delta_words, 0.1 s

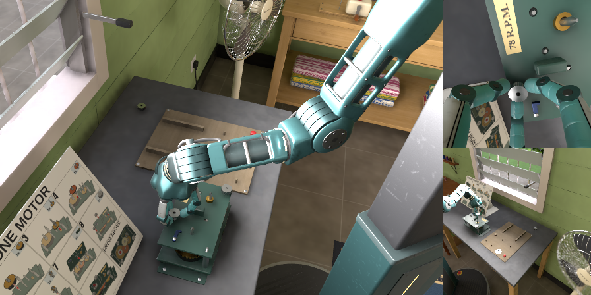R -39 795 590, 0 100 0, 57 0 -82, 24, tips 0 -20 152, 18 10 153, -18 10 152. Base. Camera 892, 6 70 71, 100 -9 0

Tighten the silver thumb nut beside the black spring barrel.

R down 1 near 1 cw 22 close 17t500504498i494496497m505497498 B500500500
